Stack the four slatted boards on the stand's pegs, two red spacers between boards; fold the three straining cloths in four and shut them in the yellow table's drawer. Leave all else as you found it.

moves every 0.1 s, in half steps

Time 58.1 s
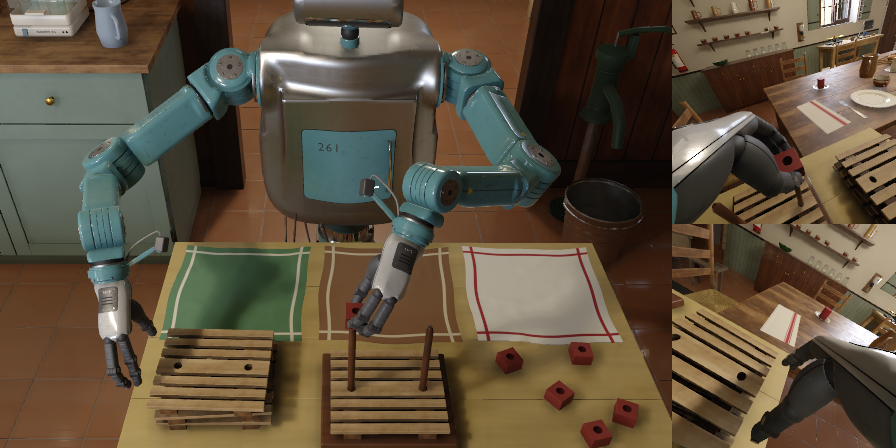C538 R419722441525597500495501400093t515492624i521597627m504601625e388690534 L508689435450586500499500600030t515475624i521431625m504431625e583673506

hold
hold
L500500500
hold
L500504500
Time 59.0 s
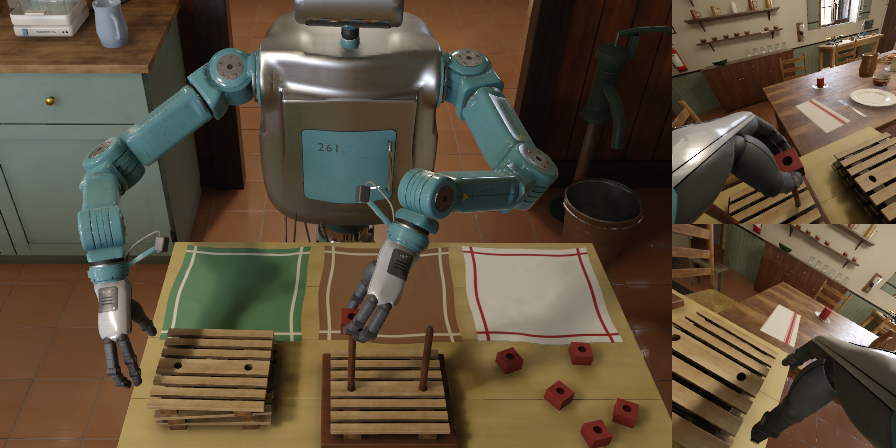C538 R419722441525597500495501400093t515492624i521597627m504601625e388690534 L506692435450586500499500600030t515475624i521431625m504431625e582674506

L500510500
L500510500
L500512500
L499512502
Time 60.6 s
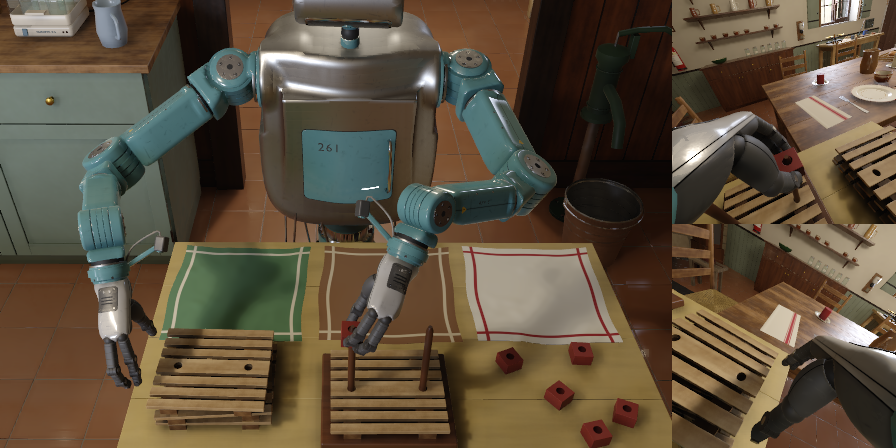C538 R419722441525597500495501400093t515492624i521597627m504601625e388690534 L506698435450586500499500600030t515475624i521431625m504430625e583678507

hold
hold
L499502502i500508498m499504499
L500506500500498500500
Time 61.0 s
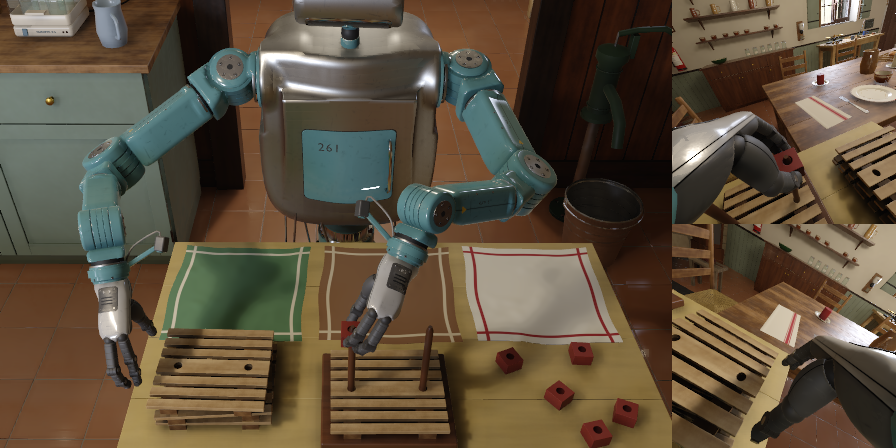C538 R419722441525597500495501400093t515492624i521597627m504601625e388690534 L506698435450586499499500600030t515475624i521431625m504430625e583678507

L500510500
L500512500
L500512500
L500512500501500498500
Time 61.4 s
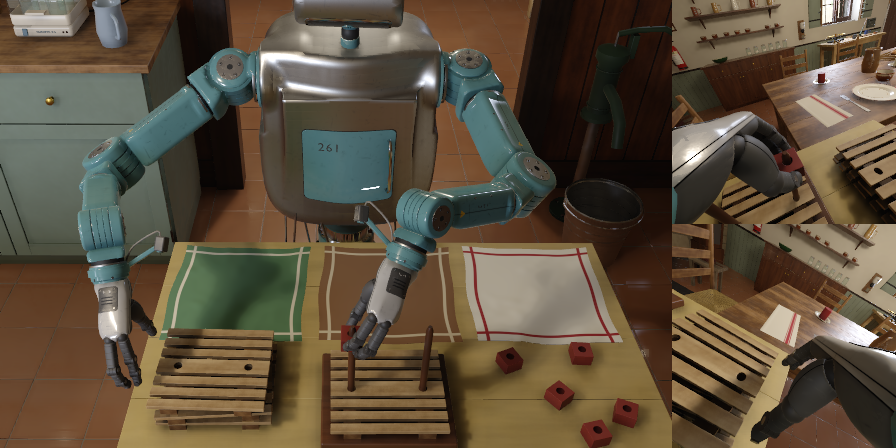C538 R419722441525597500495501400093t515492624i521597627m504601625e388690534 L506701435450586499498500600030t515475624i521431625m504430625e583679507

L500512500
L500512500
L500512500
L500512500
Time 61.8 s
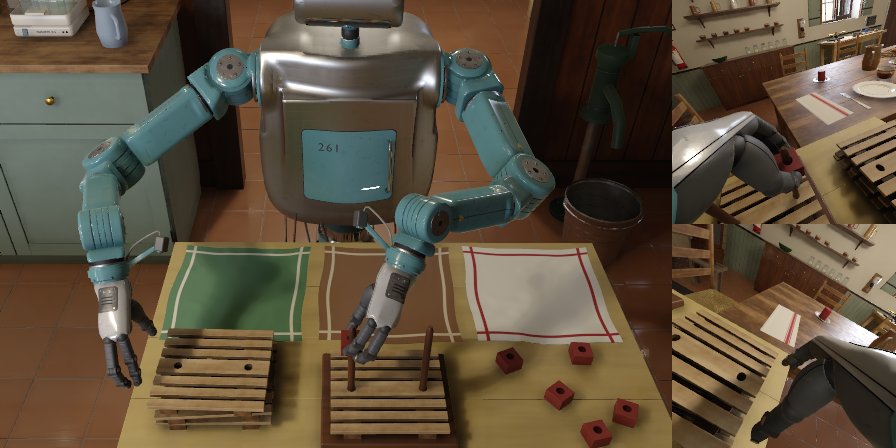C538 R419722441525597500495501400093t515492624i521597627m504601625e388690534 L506704435450587499498500600030t515475624i521431625m504430625e582680508

L500512500
L500510500
L500510500
L500512500
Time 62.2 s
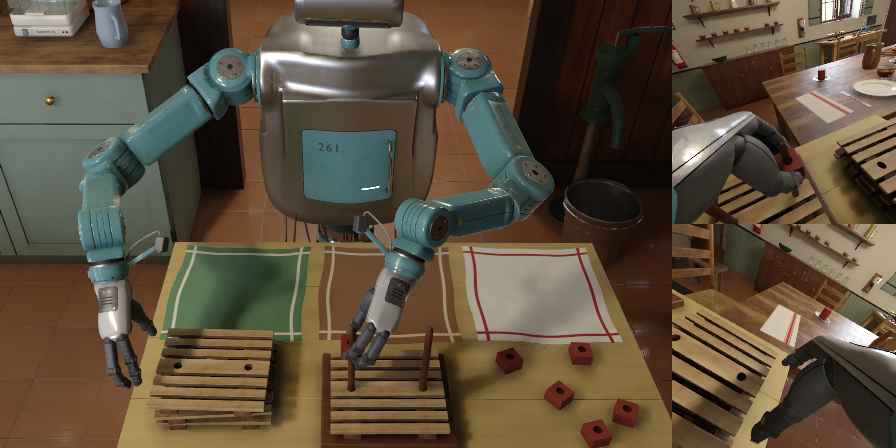C538 R419722441525597500495501400093t515492624i521597627m504601625e388690534 L506706434450587499498500600030t515475624i521431625m504430625e582682508

L500512500
L500512500
L500512500
L500510500
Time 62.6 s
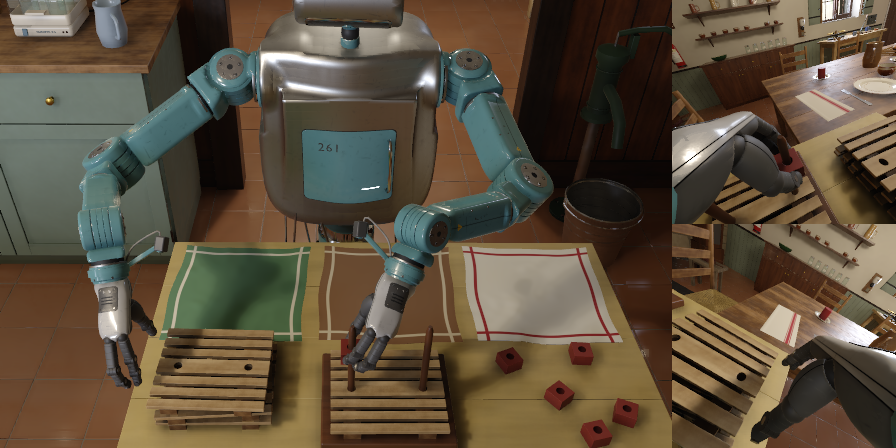C538 R419722441525597500495501400093t515492624i521597627m504601625e388690534 L506709434450587499498500600030t515475624i521431625m504430625e582683508

L500510500
L500512500
L500512500
L500512500
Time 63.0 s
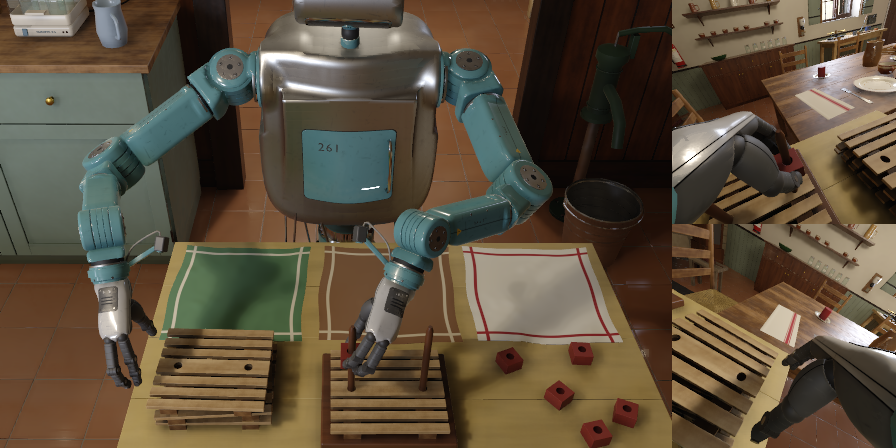C538 R419722441525597500495501400093t515492624i521597627m504601625e388690534 L506711434450587499498500600030t515475624i521431625m504430625e582684509

L500512500
L500512500
L500510500
L500510500
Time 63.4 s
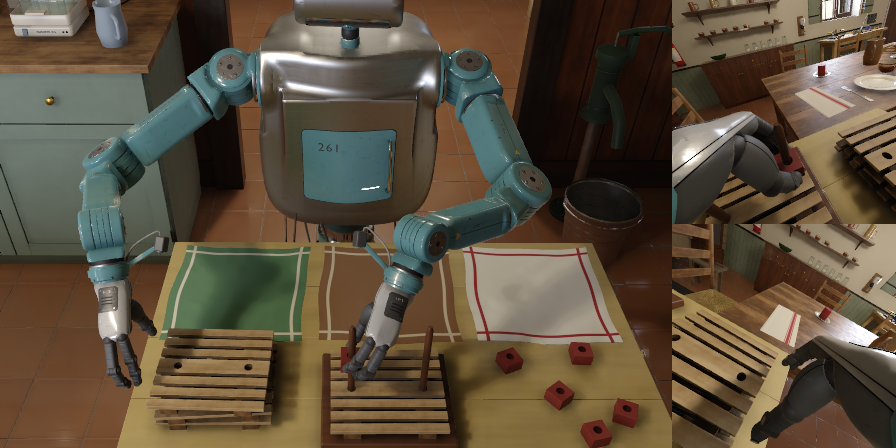C538 R419722441525597500495501400093t515492624i521597627m504601625e388690534 L506713434450587499498500600030t515475624i521431625m504430625e582686509

L500510500
L500512500
L500512500
L500512500
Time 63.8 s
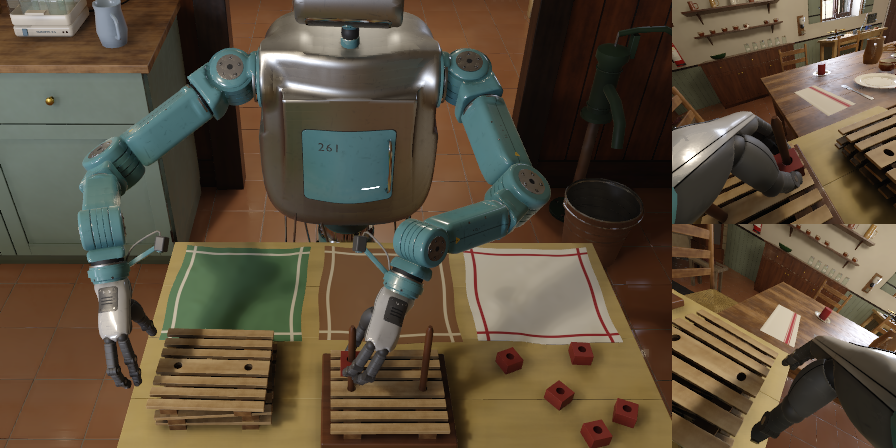C538 R419722441525597500495501400093t515492624i521597627m504601625e388690534 L506716434450587499498500600030t515475624i521431625m504430625e582687509

L502512501
L502512501
L500512500
L500512500
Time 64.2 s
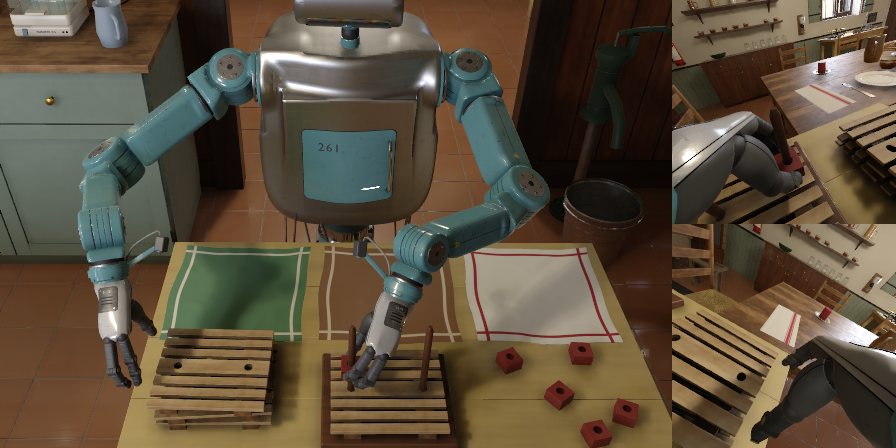C538 R419722441525597500495501400093t515492624i521597627m504601625e388690534 L506719434450587499498500600030t515475624i521431625m504430625e582688510

L499510502
L500510500
L500512500
L499512502
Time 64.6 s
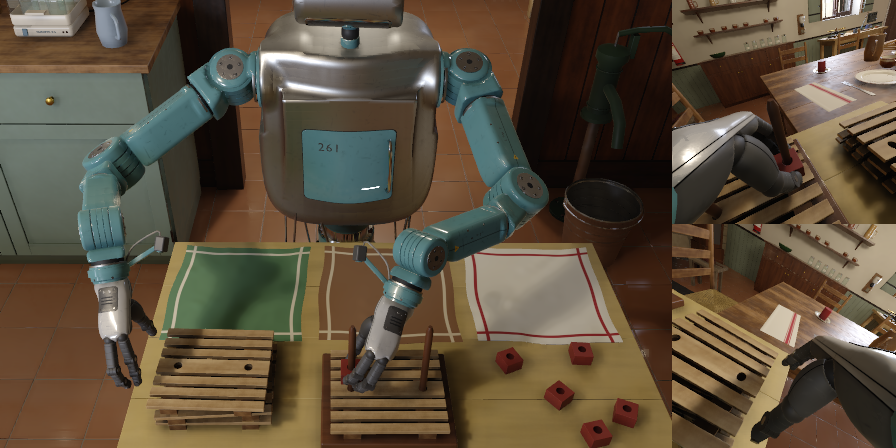C538 R419722441525597500495501400093t515492624i521597627m504601625e388690534 L506721434450587499498500600030t515475624i521431625m504430625e582689510

L500512500
L500512500
L500512500
L500512500
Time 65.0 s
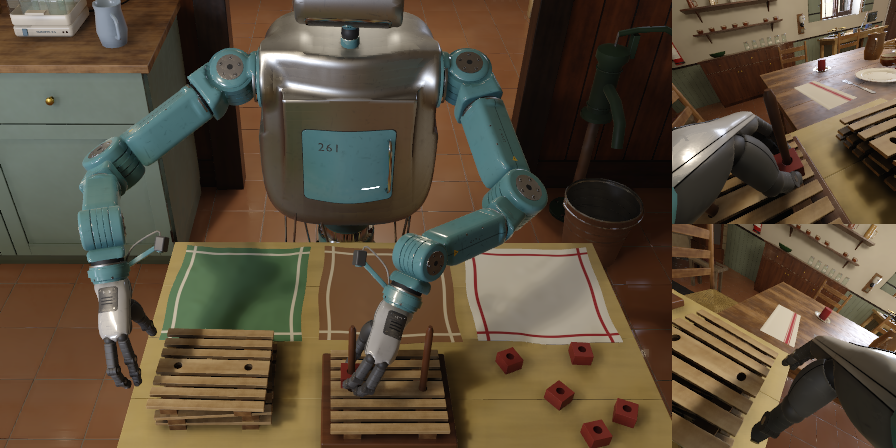C538 R419722441525597500495501400093t515492624i521597627m504601625e388690534 L506723435450587499498500600030t515475624i521431625m504430625e582691511

L500512500
L500512500
L500512500
L500510500
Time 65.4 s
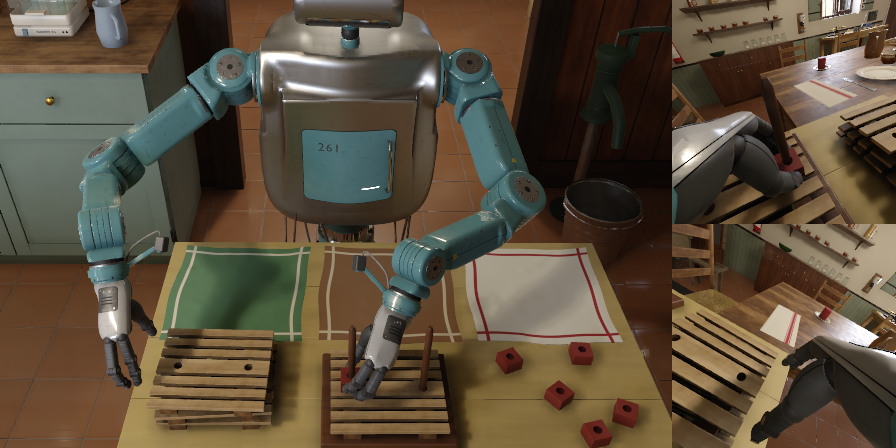C538 R419722441525597500495501400093t515492624i521597627m504601625e388690534 L506726434450587499498500600030t515475624i521431625m504430625e582692511

L500510500
L500510500
L500508500
hold
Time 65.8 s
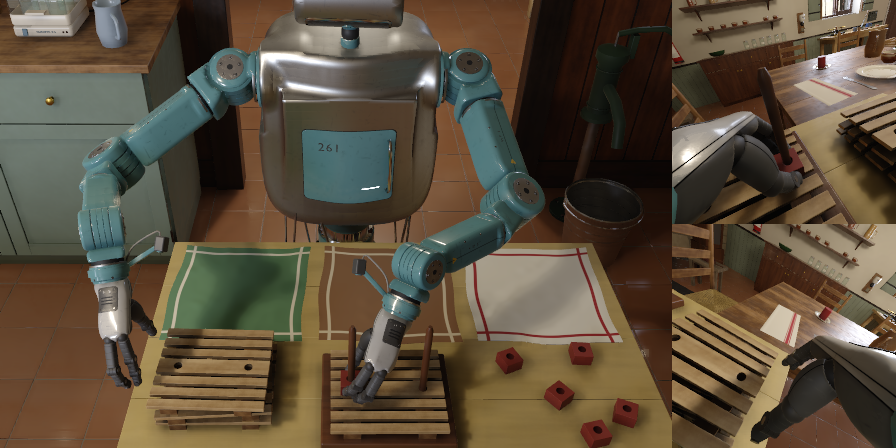C538 R419722441525597499495501400093t515492624i521597627m504601625e388690534 L506728434450587499498500600031t515476624i521431625m504430625e581693512

hold
L500502500t501492498i500506499m500503499
Lt500497500i500502500m500501500
Lt500501500i500499500m500499500
Lt500501500i500499500m500498500
Lt500502500i500498500m500498500
Lt500502500i500498500m500497500
Lt500506500i500494500m500494500
Lt500508500i500492500m500489500
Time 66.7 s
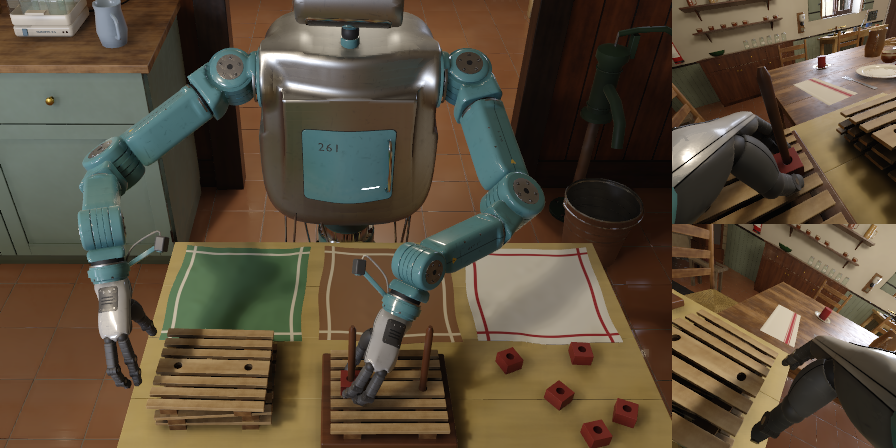C538 R419722441525597499495501400093t515492624i521597627m504601625e388690534 L506728435450587499498500600040t515481624i521426625m504426624e581693512

Lt500507500i500493500m500488501
Lm501490501
Lt500502500i500498500m501493501
hold
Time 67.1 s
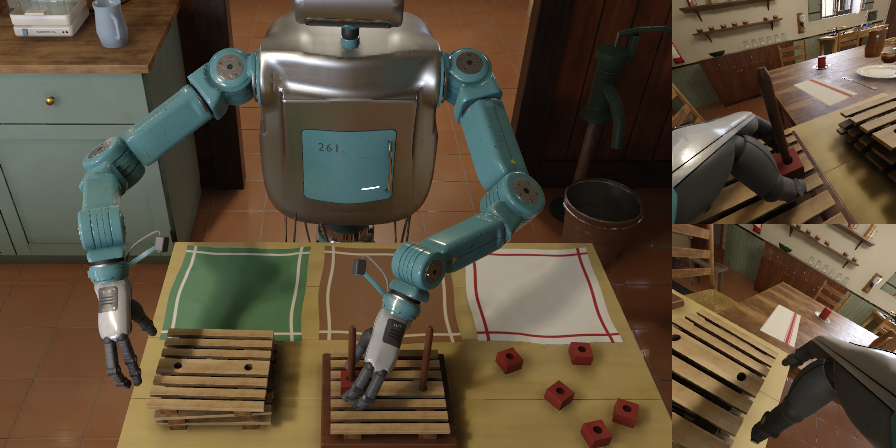C538 R419722441525597499495501400093t515492624i521597627m504601625e388690534 L506728435450587499498500600053t515486624i521420625m505416625e581693512

L500502500m500498501
hold
Lm499500500
Lm499501500
Lm499502500
Lm499503500
hold
L500500500m499504500
L502482501
L502460501m499503500
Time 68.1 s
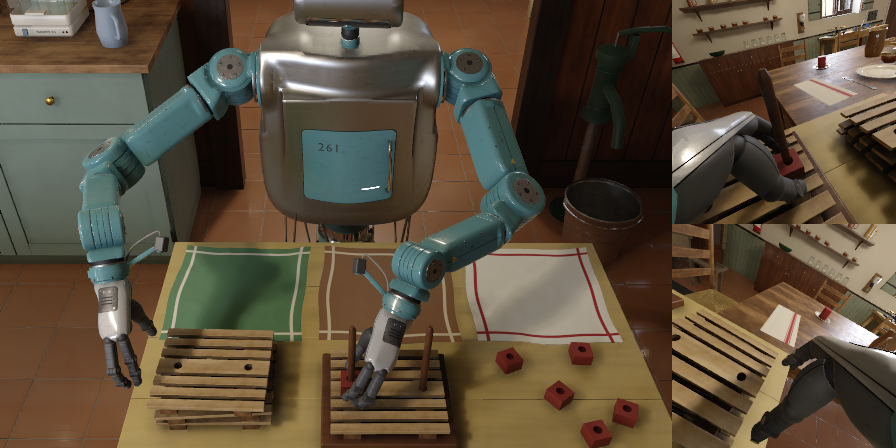C538 R419722441525597500495501400093t515492624i521597627m504601625e388690534 L507727435450587499498500600052t515487624i521420625m504419625e582693511

L502432501m500501500
L504416502
L508402501m501500500
L511400505e512448488
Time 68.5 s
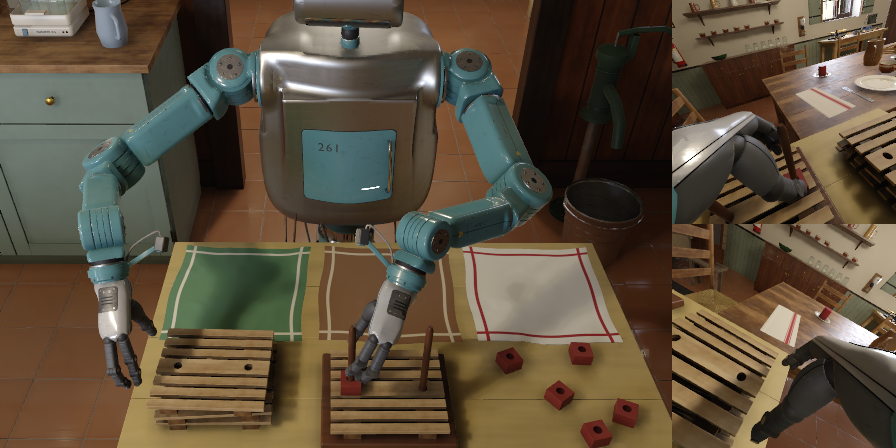C538 R419722441525597499495501400093t515492624i521597627m504601625e388690534 L508710435450587499498500600052t515487624i521420625m504420625e583685509

L515406506e515450491
L523420507e518460494
L537440509500498500500e529474503
L556456512500494500500e543484511
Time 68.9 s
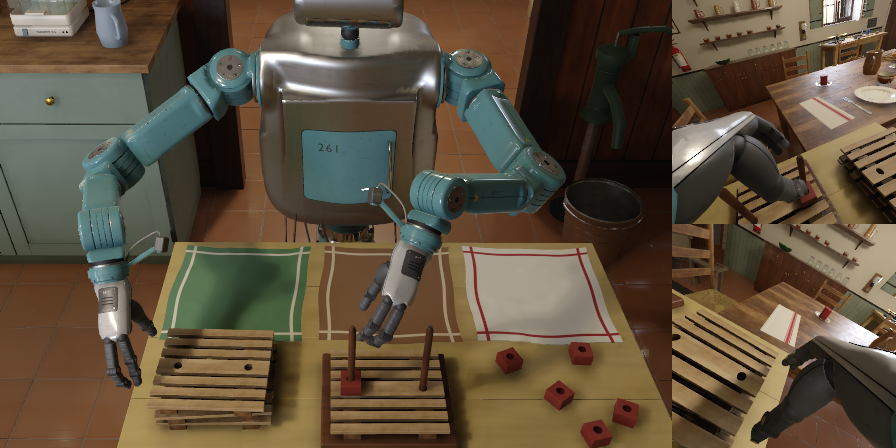C538 R419722441525597500495501400093t515492624i521597627m504601625e388690534 L513692436450587499497500600052t515487624i521420625m504420625e588677508

L578468515500488500500e558490522
L595476517500486500500
L599484522502486501500
L595494522502484501500
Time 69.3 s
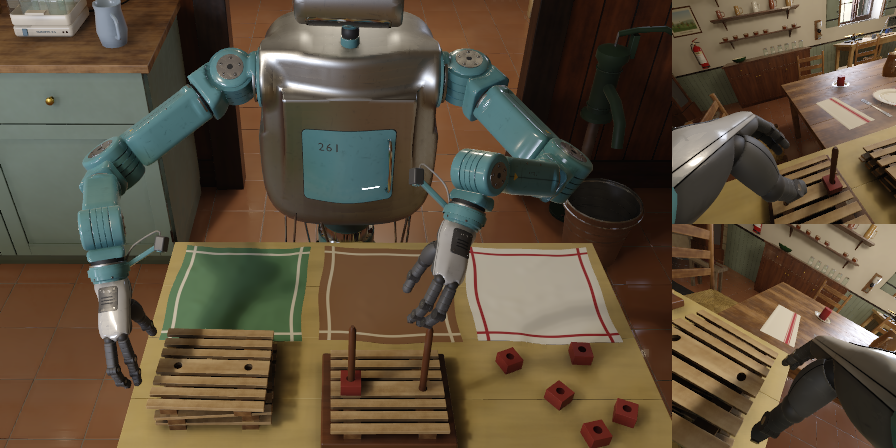C538 R419722441525597499495501400093t515492624i521597627m504601625e388690534 L532686440450587494488500599052t515487624i521420625m504420625e602675514

L590506524500484500500
L588518528500486500500
L587532531500486500500
L584542533500484500500e561510562
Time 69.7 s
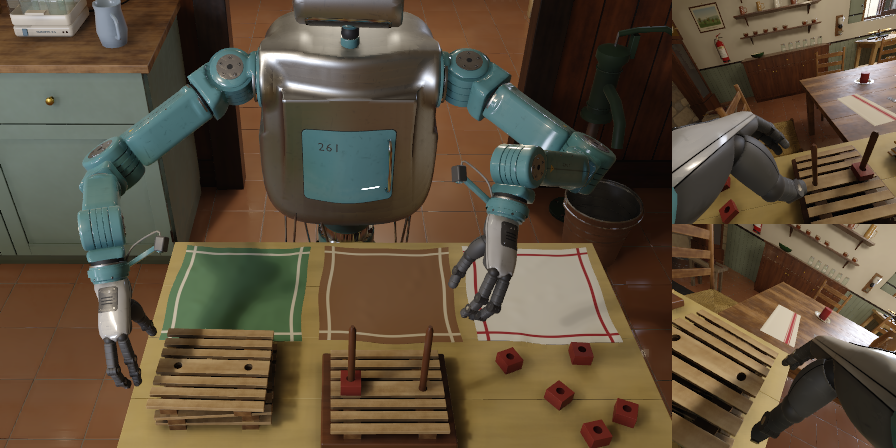C538 R419722441525597499495501400093t515492624i521597627m504601625e388690534 L552690446451586487476501597052t515487624i521420625m504420625e615678525

L578550530502484501500e556508564
L572556530502486501500
L562558528501488498500
L553560524501490498500
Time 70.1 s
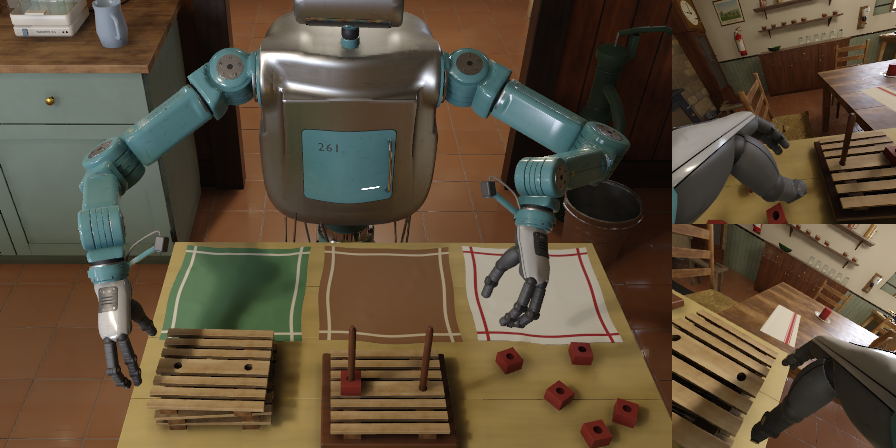C538 R419722441525597499495501400093t515492624i521597627m504601625e388690534 L566700452452586483466500594052t515487624i521420625m504420625e626681539

L545570521500492500500
L540580519500492500500
L533588516500494500500
L525592513500496500500
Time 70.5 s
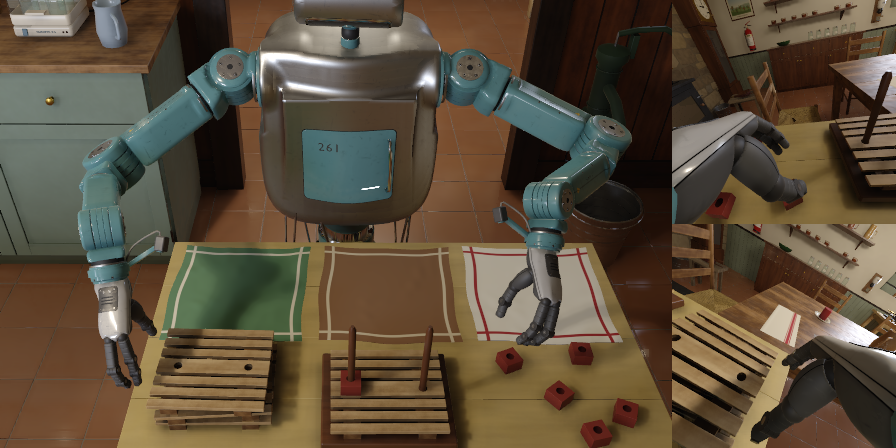C538 R419722441525597499495501400093t515492624i521597627m504601625e388690534 L576719456454586480460500592052t515487624i521420625m504420625e631684549

L514590508
L503584503e494522504
L500566500
L500544500500498500500
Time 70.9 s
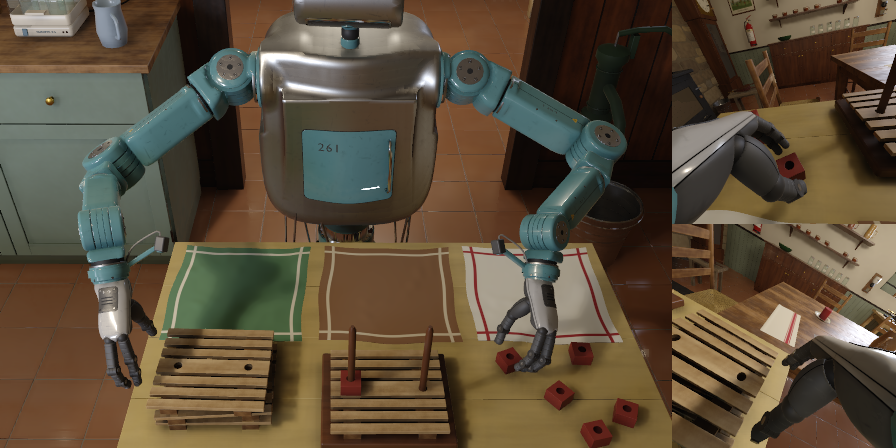C538 R419722441525597500495501400093t515492624i521597627m504601625e388690534 L578736457454586479459500591052t515487624i521420625m504420625e630688551

L500522500
hold
hold
Lt500497500i500503500m500502500
L499500502t500492500i500508500m500508500
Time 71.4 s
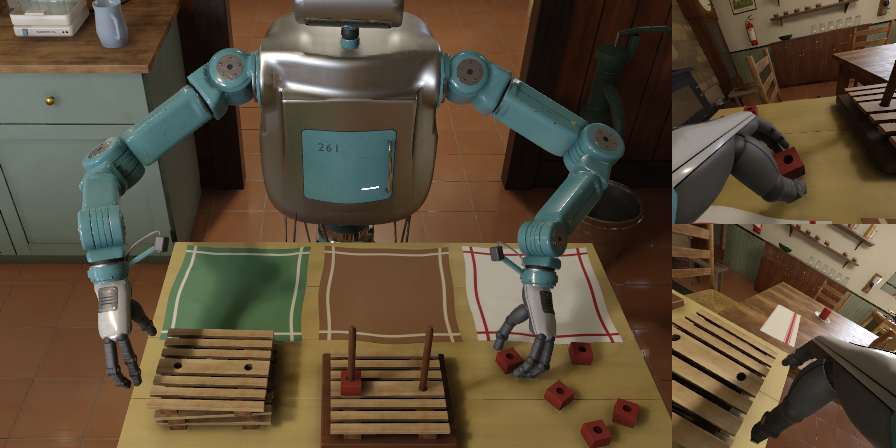C538 R419722441525597499495501400093t515492624i521597627m504601625e388690534 L578739457454586479459500591052t515487624i521420625m505420625e629690551

Lt500488500i500512500m499512500
Lt500489500i500512500m499512500
Lt500500499i500501500m499500500
Lt500497499i500502499m500500499
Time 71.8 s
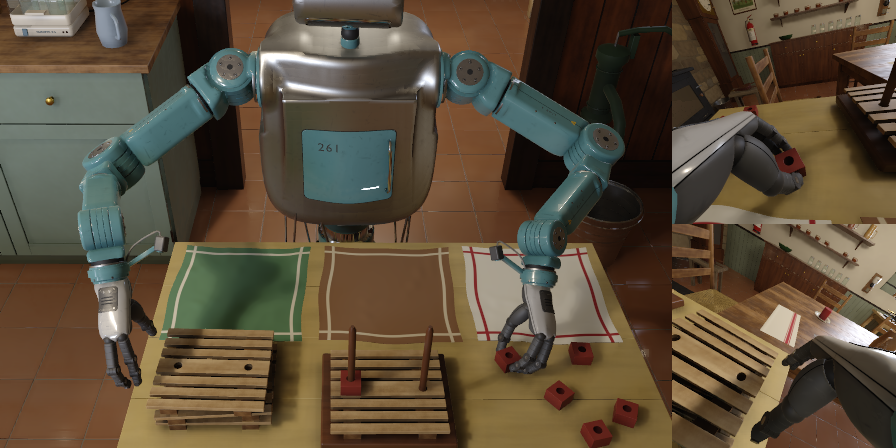C538 R419722441525597500495501400093t515492624i521597627m504601625e388690534 L578739457454586479459500591031t515477625i521431626m504431625e630690551

Lt501492498i500504498m500500499
Lt501491499i500505499m500502500
Lm500503500
Li500505499
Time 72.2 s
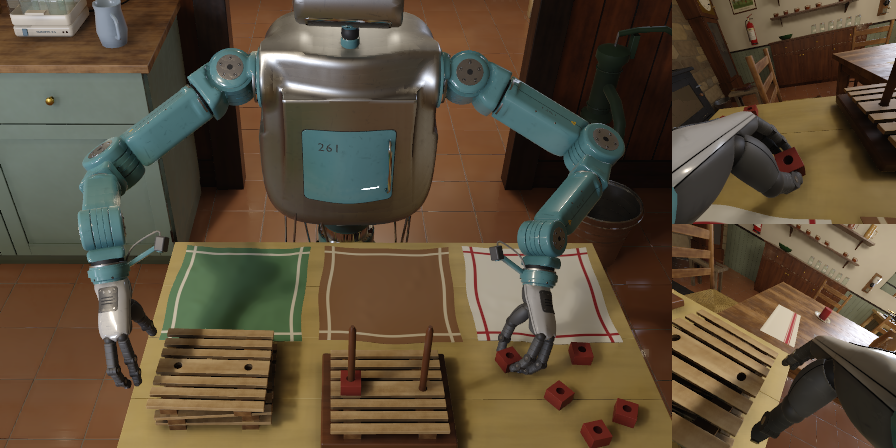C538 R419722441525597500495501400093t515492624i521597627m504601625e388690534 L578739457454586479459500591030t515476624i521431625m504430625e630690551

Lt500493499i500506499m500504499
hold
L498496499
L500480500
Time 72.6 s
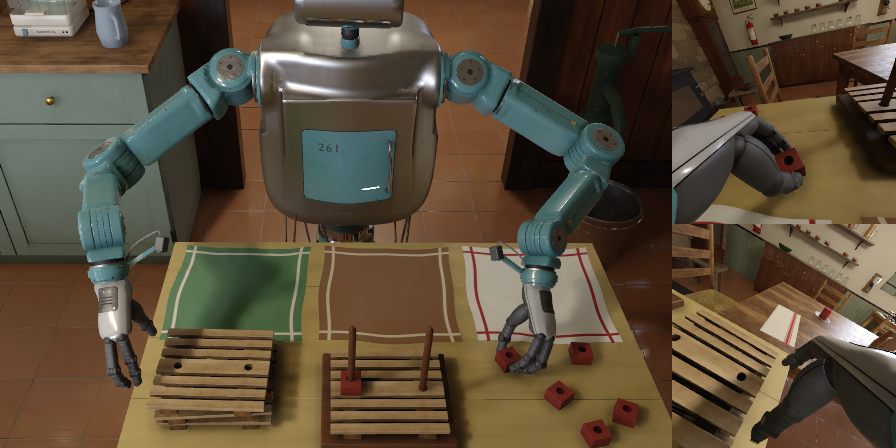C538 R419722441525597500495501400093t515492624i521597627m504601625e388690534 L578739457454586479459500591030t515476624i521431625m504431625e630690551

L500460500
L500438500
L497420497500502500500
L488414488502508501500
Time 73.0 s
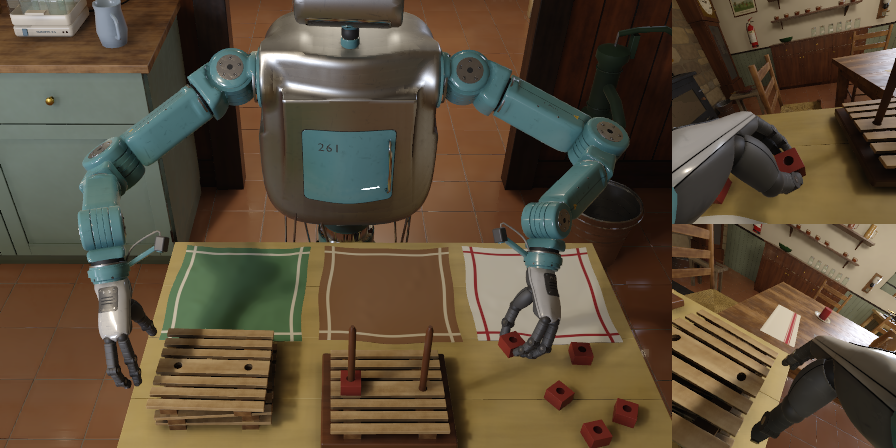C538 R419722441525597499495501400093t515492624i521597627m504601625e388690534 L578726457454586479459500591030t515476624i521432625m504431625e631685551

L474418479502514501500
L463420469500520500500
L454424464500522500500
L450428460500524500500
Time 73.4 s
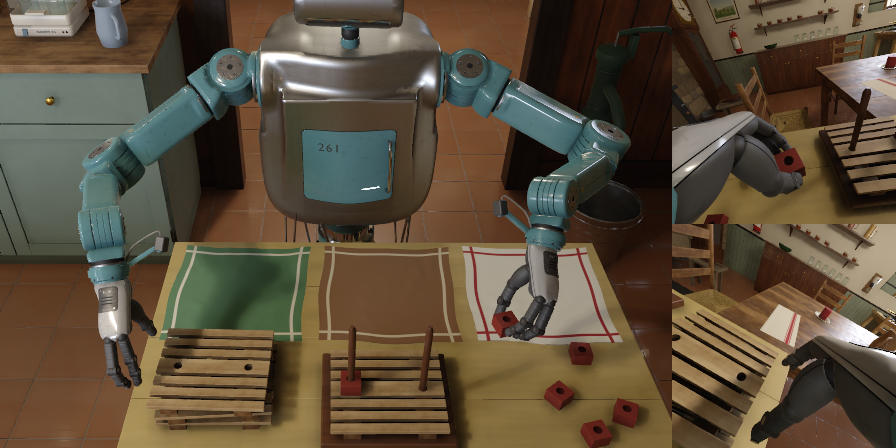C538 R419722441525597500495501400093t515492624i521597627m504601625e388690534 L570708451452586486472500596030t515476624i521432625m504431625e627682541

L448432459500524500500e461480436
L447438456500526500500
L444442451498528499500t501491498i499505499
L437456452498522499500
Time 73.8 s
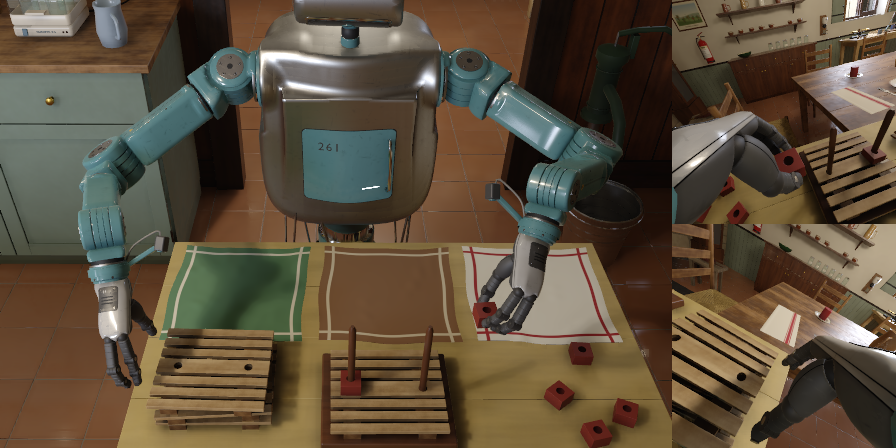C538 R419722441525597499495501400093t515492624i521597627m504601625e388690534 L560696444450587495489499599030t515476624i521432625m504431625e617678527

L432468461500514500500
L425480471499508502500
L424488479
L436496487
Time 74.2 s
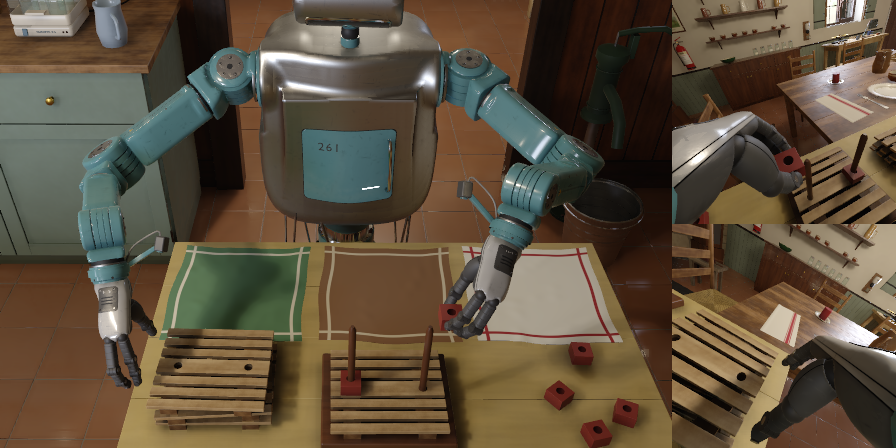C538 R419722441525597500495501400093t515492624i521597627m504601625e388690534 L542689435449586500499499600030t515476624i521431625m504431625e605676516

L455498494
L478498500
hold
L500500500
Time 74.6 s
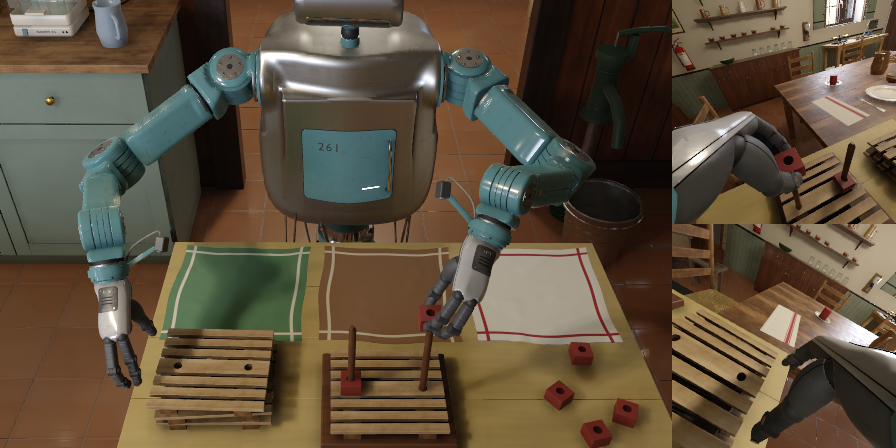C538 R419722441525597499495501400093t515492624i521597627m504601625e388690534 L536689435450586499499500600030t515476624i521431625m504431625e601676514

hold
L500502500
L500506500
L503510499
L503510499
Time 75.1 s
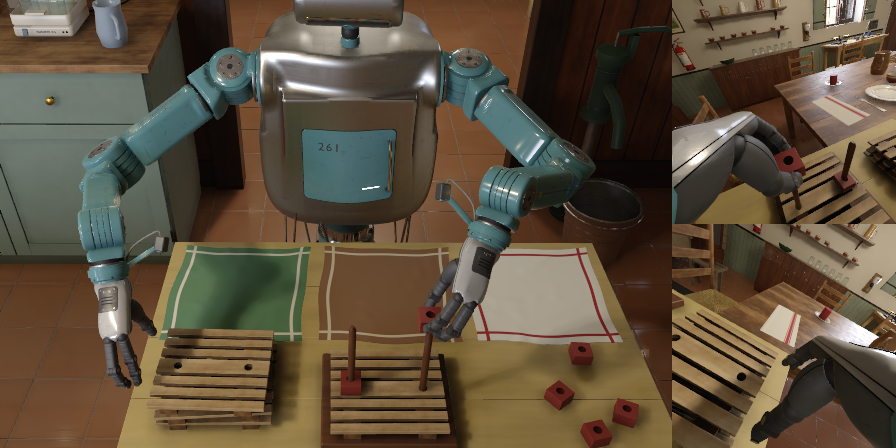C538 R419722441525597500495501400093t515492624i521597627m504601625e388690534 L536690435449586499499500600030t515476624i521431625m504431625e601676514

L500510500
L500512500
L500512500
L500512500
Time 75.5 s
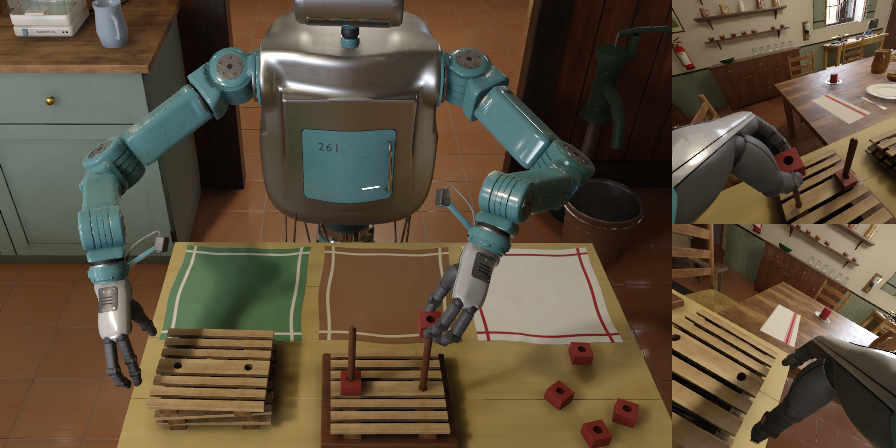C538 R419722441525597500495501400093t515492624i521597627m504601625e388690534 L537693435449586499499500600030t515476624i521431625m504431625e601678515

L500512500
L500512500
L500510500
L500512500
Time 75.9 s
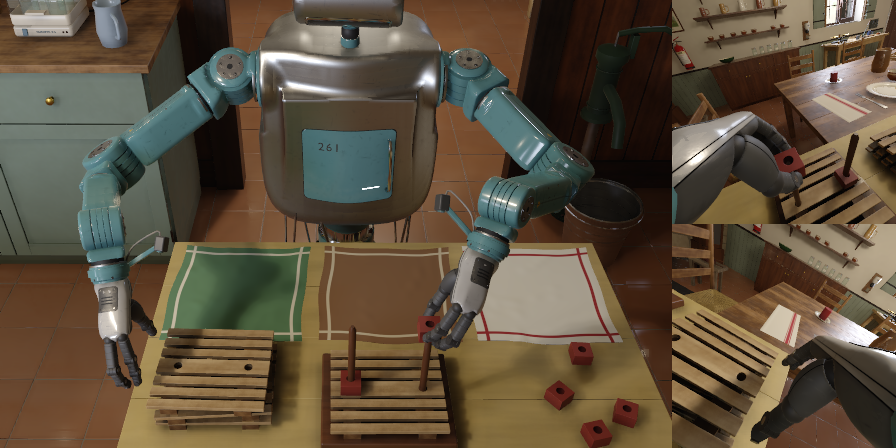C538 R419722441525597500495501400093t515492624i521597627m504601625e388690534 L537695435449586499499500600030t515476624i521431625m504431625e602679515

L500512500
L500512500
L500510500
L500510500
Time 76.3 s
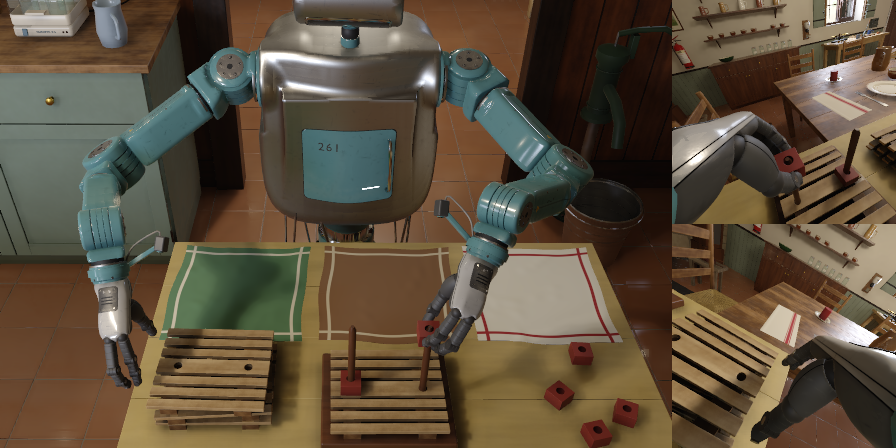C538 R419722441525597500495501400093t515492624i521597627m504601625e388690534 L536698435449586499499500600030t515476624i521431625m504431625e602680516

L500512500
L500512500
L500512500
L502512501
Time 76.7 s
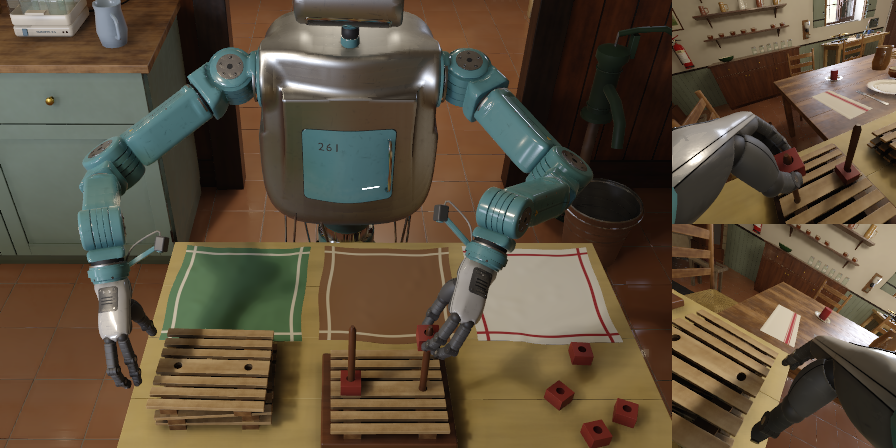C538 R419722441525597500495501400093t515492624i521597627m504601625e388690534 L536700435449586499499500600030t515476624i521431625m504431625e602681516

L502512501
L500510500
L498510499
L500512500
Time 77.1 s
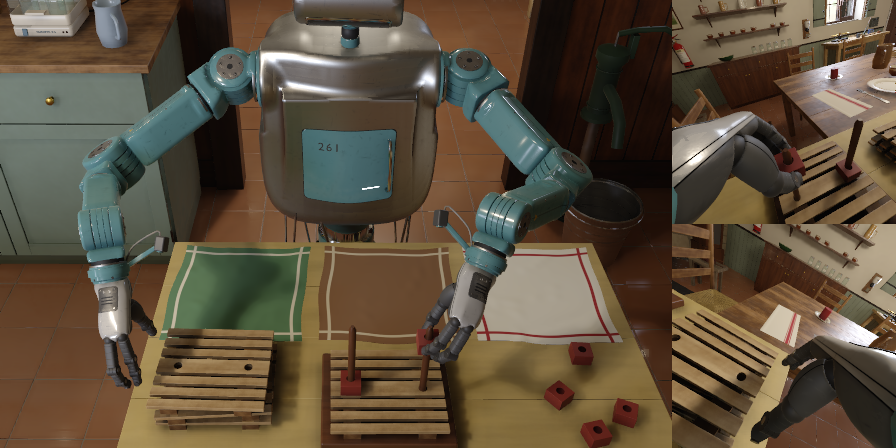C538 R419722441525597500495501400093t515492624i521597627m504601625e388690534 L537702435449586499499500600030t515476624i521431625m504431625e602683516

L500512500
L500512500
L500512500
L500512500
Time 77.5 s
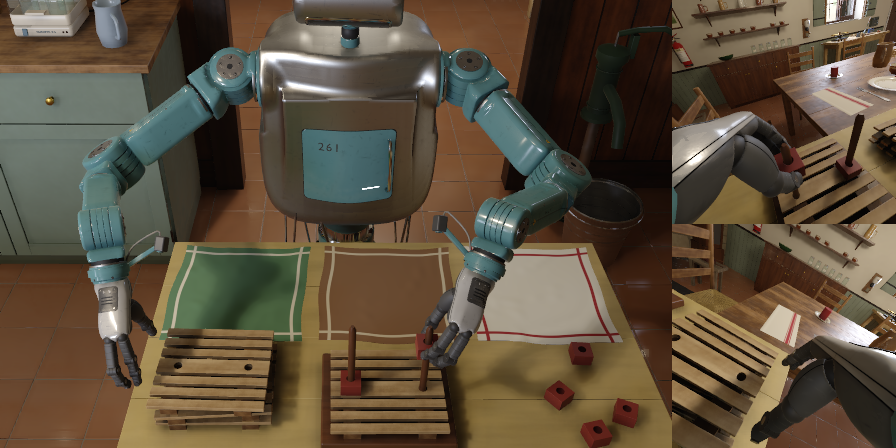C538 R419722441525597500495501400093t515492624i521597627m504601625e388690534 L537705435449586499499500600030t515476624i521431625m504431625e602684517

L500512500
L500512500
L500510500
L500510500
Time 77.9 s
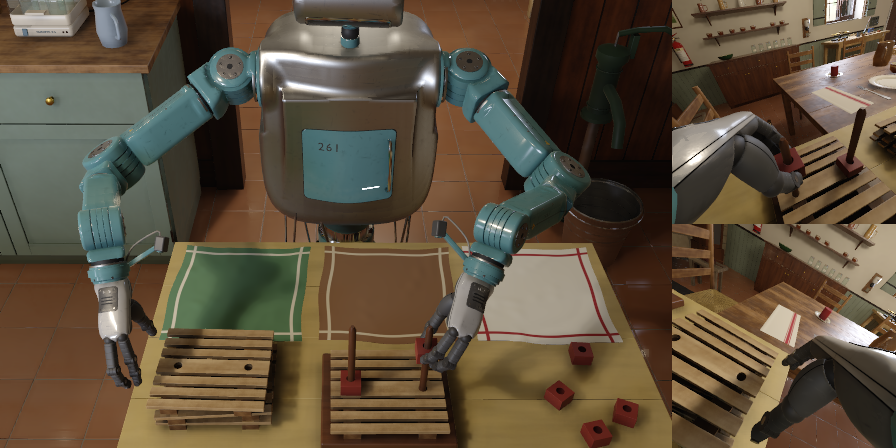C538 R419722441525597500495501400093t515492624i521597627m504601625e388690534 L537708435449586499499500600030t515476624i521431625m504431625e602685517

L500512500
L500512500
L500512500
L500512500
